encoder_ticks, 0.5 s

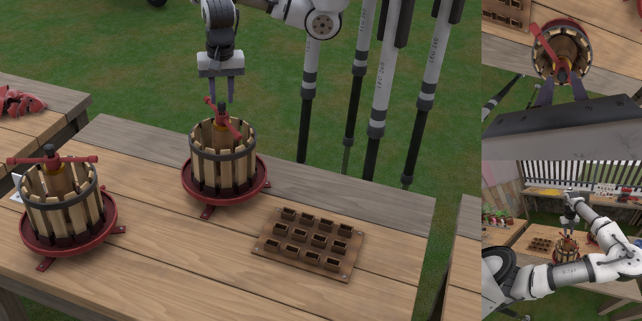R joints 49 103 -76 113 -73 97 8, 664 72 308, 0 0 -100, 86 -52 0, 32. Torso joints 665. Base. Camera 1329 1016 1016, -48 -62 -62, -79 61 -1
2609,3219,1185,3339,1223,3156,2139,32,665,0,0,2048

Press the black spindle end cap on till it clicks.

2609,3222,1189,3336,1228,3160,2138,0,665,0,0,2048
